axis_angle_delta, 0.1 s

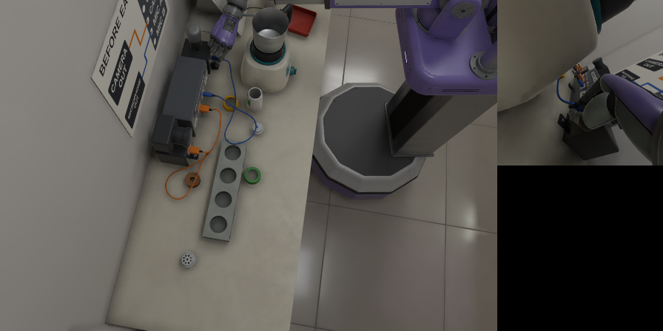R 710 38 50, 42 31 -85, 10 92 39, 0, tips 22 37 122, 16 61 122, 7 32 70, -8 29 64, -17 31 56. Base. Camera 639 785 1169, -2 -32 -95, -100 1 2

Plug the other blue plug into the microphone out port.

position: 0.0 0.0 0.0; gripper: 0.7; thumb: -0.5 -0.9 0.0; index: -0.1 0.5 0.1; middle: 0.0 0.1 0.7; ring: 0.0 -0.1 0.6; little: 0.0 0.0 0.5
base: 0.0 0.0 0.0
